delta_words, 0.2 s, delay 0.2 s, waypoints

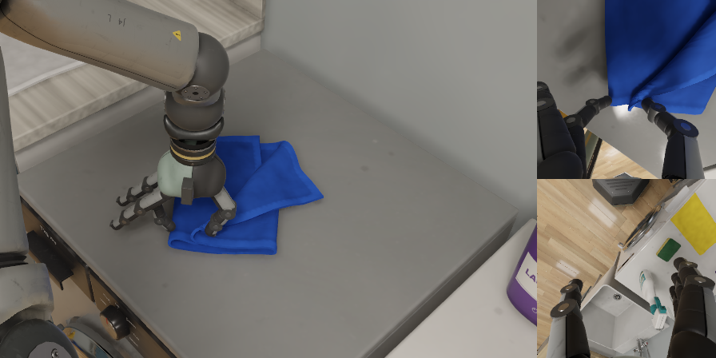R 294 473 25, 0 100 0, 1 0 100, 126, tips 0 -75 145, 23 74 147, 0 74 147, -23 74 147. L -78 770 677, -6 100 0, 100 6 -6, 42, tips 0 31 145, 23 -103 129, 0 -29 147, -23 -102 129. Camera 1656, 3 70 71, 100 -5 0

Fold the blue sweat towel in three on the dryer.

R right 0 tipaway 0 L right 16 up 45 away 21 open 1t500500500i500500499m500500500r500500500
